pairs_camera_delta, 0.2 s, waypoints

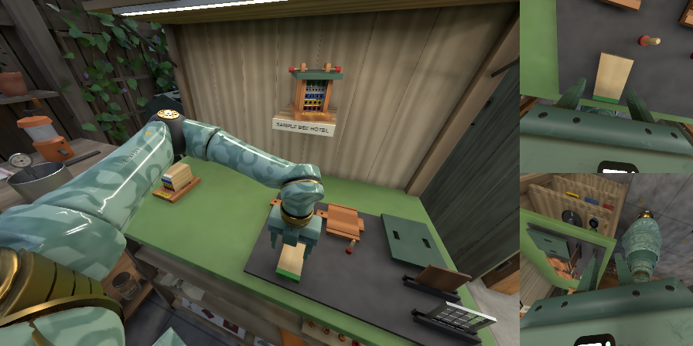R 561 256 161, -38 58 72, 6 79 -60, 31. L 78 195 449, 0 82 57, 93 21 -30, 72. Base. Head 34 34. Camera 1340, 0 -82 -57

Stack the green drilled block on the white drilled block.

R: position x=+0 y=+0 z=+0 | L: position x=+7 y=+12 z=+1 rotation rx=-0.3 ry=+0.2 rz=-0.3 | base forward=+0 left=+0 turn_left=+0.0
